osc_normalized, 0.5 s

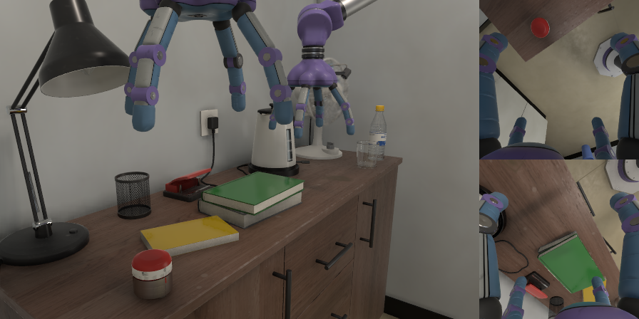R 486 -554 198, 0 0 -100, 44 90 0, 195, tips 0 -110 179, 109 0 179, 0 109 179, -109 0 179. L 737 -15 301, 0 0 -100, -44 -90 0, 195, tips 0 110 179, 110 0 179, 0 -110 179, -110 0 179. Camera 695 457 343, -1 -97 -23, -100 1 0

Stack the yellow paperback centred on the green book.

[0.172, 0.061, -0.023, 0.168, -0.158, 0.013, -1.00, 0.000, 0.000, 0.000, 0.000, 0.000, 0.000, 0.000, 0.000, 0.000, 0.000, 0.000, 0.000, 0.000, 0.000, 0.000, 0.000, 0.000, 0.000, -1.00, 0.000, 0.000, 0.000, 0.000, 0.000, 0.000, 0.000, 0.000, 0.000, 0.000, 0.000, 0.000]
